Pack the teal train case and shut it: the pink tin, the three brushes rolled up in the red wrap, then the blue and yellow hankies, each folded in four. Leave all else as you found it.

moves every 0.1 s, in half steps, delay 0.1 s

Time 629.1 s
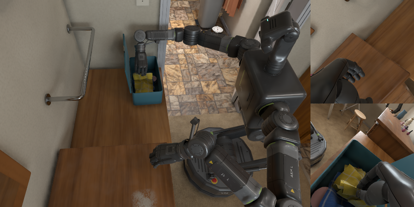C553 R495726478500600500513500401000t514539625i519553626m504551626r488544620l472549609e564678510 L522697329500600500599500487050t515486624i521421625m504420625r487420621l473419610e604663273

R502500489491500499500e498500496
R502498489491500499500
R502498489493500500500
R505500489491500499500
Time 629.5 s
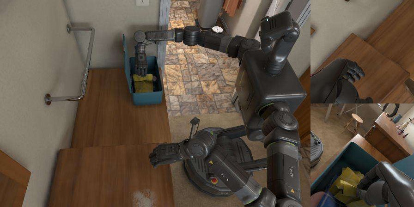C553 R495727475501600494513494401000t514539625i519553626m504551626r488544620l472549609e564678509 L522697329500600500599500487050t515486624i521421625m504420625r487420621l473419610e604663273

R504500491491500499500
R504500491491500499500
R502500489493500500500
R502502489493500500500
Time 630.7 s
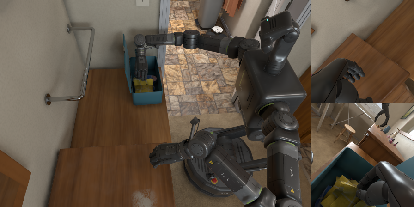C553 R496729468503597477512477404000t514539625i519553626m504551626r488544620l472549609e564683508 L522697329500600500599500487050t515486624i521421625m504420625r487420621l473419610e604663273

R503506492494500498500
R503504492493500500500
R502504489493500500500
R503506492493500500500
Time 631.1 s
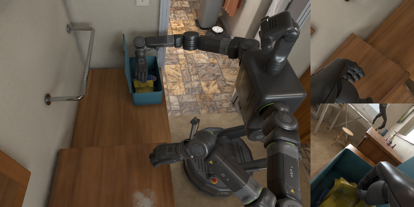C553 R496730466503596471512471405000t514539625i519553626m504551626r488544620l472549609e564685506 L522697329500600500599500487050t515486624i521421625m504420625r487420621l473419610e604663273

R503506492493500500500
R503504492493500500500
R503502492494500498500
R502500497
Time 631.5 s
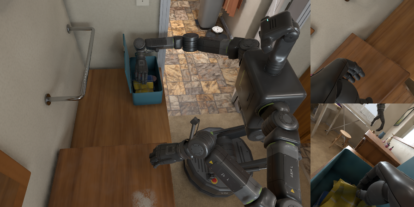C553 R496731464504594467512467407000t514539625i519553626m504551626r488544620l472549609e564687505 L522697329500600500599500487050t515486624i521421625m504420625r487420621l473419610e604663273

hold
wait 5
R502498497497500501500
R503500492
R502500489496498499500
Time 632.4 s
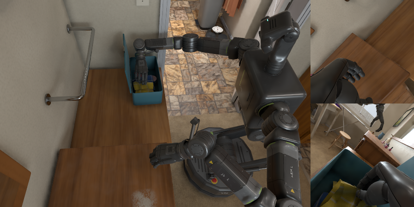C553 R496732464504594466512465407000t514539625i519553626m504551626r488544620l472549609e563687505 L522697329500600500599500487050t515486624i521421625m504420625r487420621l473419610e604663273

R503500488494498498500
R505502489493500500500
R504504491
R503502492496500499500
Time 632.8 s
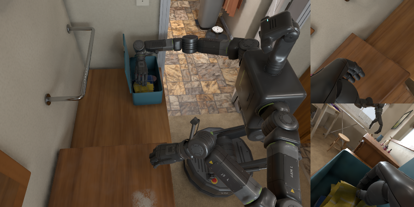C553 R497732461505592462512462408000t514539625i519553626m504551626r488544620l472549609e563689504 L522697329500600500599500487050t515486624i521421625m504420625r487420621l473419610e604663273

R503502492496500499500
R503506492496500499500
R504508493
R503508495497500501500
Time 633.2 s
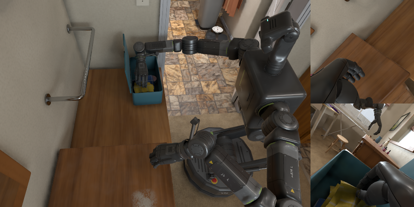C553 R497733459505591459512459410000t514539625i519553626m504551626r488544620l472549609e563690503 L522697329500600500599500487050t515486624i521421625m504420625r487420621l473419610e604663273

R503510499
R502510501502500501500
R502510504504500501500
R502508504504500501500
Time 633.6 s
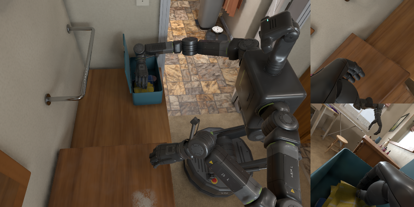C553 R497736458505591459512459410000t514539625i519553626m504551626r488544620l472549609e563691502 L522697329500600500599500487050t515486624i521421625m504420625r487420621l473419610e604663273

R502508504504500501500
R502508504504500501500
R501506506504500501500
R502504504
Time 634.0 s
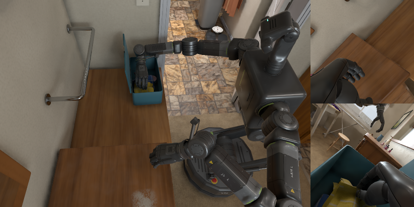C553 R497738459505592462512462408000t514539625i519553626m504551626r488544620l472549609e563692502 L522697329500600500599500487050t515486624i521421625m504420625r487420621l473419610e604663273

hold
hold
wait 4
Rt504526489i501486495m500492496r500502501l500502500
Rt502510495i502499498m500503498r500508501l498508501
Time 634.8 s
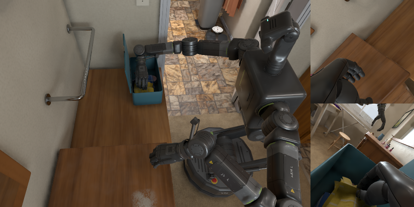C553 R497739460505593463512463408000t514539625i519553626m504551626r488544620l472549609e563692502 L522697329500600500599500487050t515486624i521421625m504420625r487420621l473419610e604663273

Rt501489500i501514501m500513500r499526503l498519501
Rt500480499i499518500m501518499r499525502l500525500
Rt500476500i499522499m501515499r500517500
Rt500486500i500512499m500513500r501508499
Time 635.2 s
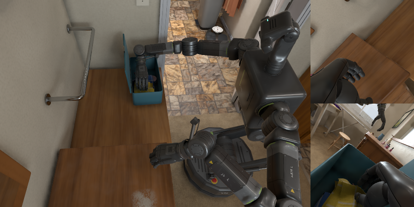C553 R497739460505593463512463408024t515527624i521567626m504565625r487568623l471570610e563692502 L522697329500600500599500487050t515486624i521421625m504420625r487420621l473419610e604663273

Rt500496500i500505499m500507500r501506499l501504500
hold
Ri500499500
hold
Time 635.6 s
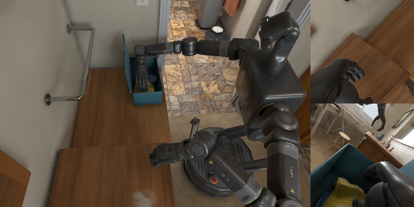C553 R497739460505593463512463408040t515519624i521575625m504575625r488575621l472577610e563692502 L522697329500600500599500487050t515486624i521421625m504420625r487420621l473419610e604663273

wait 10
R503482502502500501500
R502464504e501478513
R501452506504500501500
R503450507507500500500
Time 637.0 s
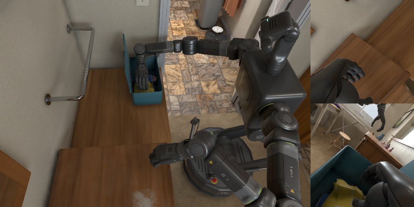C553 R497736460504593464513463408040t515519624i521574625m504575625r488575621l472577610e564690504 L522697329500600500599500487050t515486624i521421625m504420625r487420621l473419610e604663273

R504448508507504500500
R503444509509506501500
R504440512512510501500
R504438512514514500500
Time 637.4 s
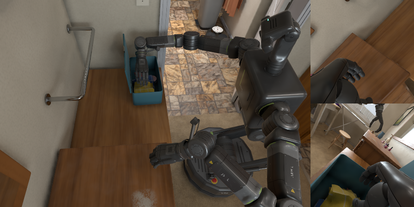C553 R497725462503595469510469406040t515519624i521574625m504575625r488575621l472577610e565685508 L522697329500600500599500487050t515486624i521421625m504420625r487420621l473419610e604663273

R505442513514516500500
R507446512513516502500e514466529
R505456511512514501500e511470522
R504464508509510501500e507478514
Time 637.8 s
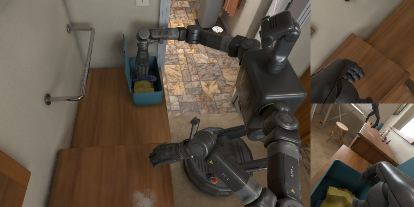C553 R498714465500598479500479402040t515519624i521574625m504575625r488575621l472577610e568678515 L522697329500600500599500487050t515486624i521421625m504420625r487420621l473419610e604663273

R502480504e501488506
hold
hold
hold
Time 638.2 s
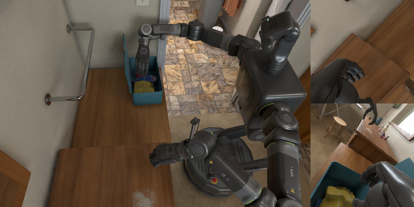C553 R498710466499599483496483402040t515519624i521574625m504575625r488575621l472577610e569675517 L522697329500600500599500487050t515486624i521421625m504420625r487420621l473419610e604663273

R504484498501508498500t500497500i500503500m500503500r500503500l500503500
R505470496503518499500t500495500i500505500m500505500r500505500l500505500
R505458496504524501500
R505452496504526501500
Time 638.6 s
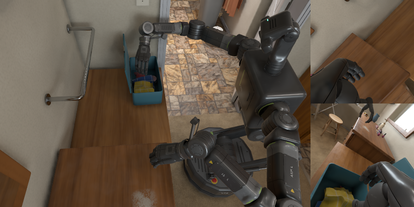C553 R498706465498599484488484402047t515516624i521578625m504578625r488579621l472581610e570674518 L522697329500600500599500487050t515486624i521421625m504420625r487420621l473419610e604663273

R505448496506530499500
R506446495504530498500
R504448493504530498500
R502450494504530498500
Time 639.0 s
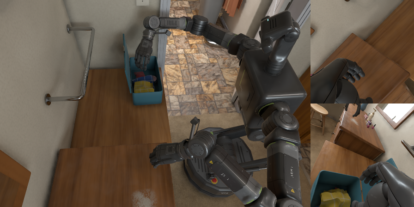C553 R499695464496599488468488406050t515515624i521579625m504579625r488580621l472582610e574669522 L522697329500600500599500487050t515486624i521421625m504420625r487420621l473419610e604663273

R502452494504530498500
R499454494503528499500e508468506
R496454495503528499500
R493450496504528498500
